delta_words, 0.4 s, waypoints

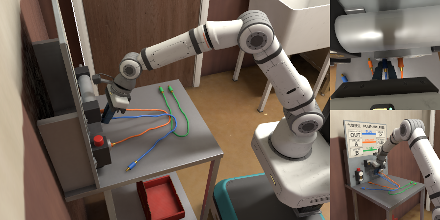R -195 757 749, -45 88 -15, -33 0 94, 14. Camera 840, 1 69 72, 100 -1 0

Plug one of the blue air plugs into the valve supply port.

R right 1 up 1 tipaway 0 open 16
